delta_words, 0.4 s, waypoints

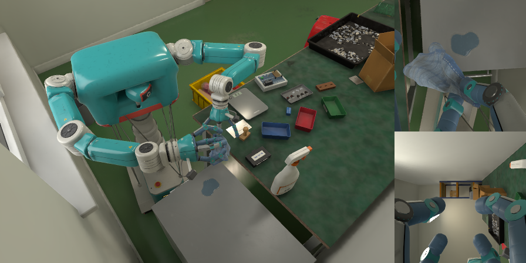R 36 604 434, 98 -1 22, -15 70 70, 44, tips 0 -29 123, 28 0 123, 0 29 123, -28 0 123. L 44 829 633, -5 93 -37, -9 -37 -92, 0, tips 0 9 125, 75 0 122, 0 -3 127, -75 0 122. Camera 1756, -4 79 62, 100 5 0

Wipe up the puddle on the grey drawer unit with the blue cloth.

R right 0 open 1i500500500m500500500r500500500 Lt500468474i501500500m500546455r500500500
